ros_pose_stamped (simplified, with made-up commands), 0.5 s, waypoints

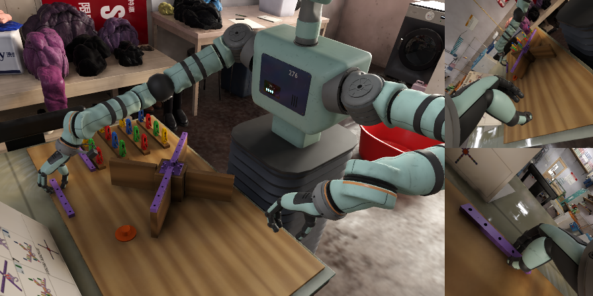R 700 -263 25, 0 0 -100, 100 0 0, 19, tips 13 24 104, 17 57 105, 3 54 105. L 417 337 227, 0 0 -100, -34 94 0, 31, tips 12 -18 104, 18 -61 105, 4 -62 105. Base. Camera 831 577 703, -56 -62 -55, -78 62 9
right_pose: {position: {x: 0.6996, y: -0.2631, z: 0.0254}, orientation: {x: -0.708, y: -0.706, z: 0.000, w: 0.002}}
right_gripper: {position: 0.0189}
right_thumb: {thumb_x: 0.0128, thumb_y: 0.0237, thumb_z: 0.1043}
right_index: {index_x: 0.0174, index_y: 0.0565, index_z: 0.1049}
right_middle: {middle_x: 0.0034, middle_y: 0.0539, middle_z: 0.1055}
left_pose: {position: {x: 0.4167, y: 0.3367, z: 0.2266}, orientation: {x: 0.172, y: -0.985, z: 0.002, w: 0.000}}
left_gripper: {position: 0.0308}
left_thumb: {thumb_x: 0.0121, thumb_y: -0.0177, thumb_z: 0.1044}
left_index: {index_x: 0.0181, index_y: -0.0608, index_z: 0.1051}
left_middle: {middle_x: 0.0036, middle_y: -0.0616, middle_z: 0.1050}
base: {forward: 0.0000, left: 0.0000, turn_left: 0.000}

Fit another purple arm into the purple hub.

right_pose: {position: {x: 0.6994, y: -0.2632, z: 0.0228}, orientation: {x: -0.708, y: -0.706, z: 0.000, w: 0.001}}
right_gripper: {position: 0.0151}
right_thumb: {thumb_x: 0.0128, thumb_y: 0.0240, thumb_z: 0.1044}
right_index: {index_x: 0.0173, index_y: 0.0508, index_z: 0.1059}
right_middle: {middle_x: 0.0034, middle_y: 0.0525, middle_z: 0.1051}
left_thumb: {thumb_x: 0.0122, thumb_y: -0.0175, thumb_z: 0.1045}
left_index: {index_x: 0.0181, index_y: -0.0601, index_z: 0.1051}
left_middle: {middle_x: 0.0036, middle_y: -0.0617, middle_z: 0.1050}
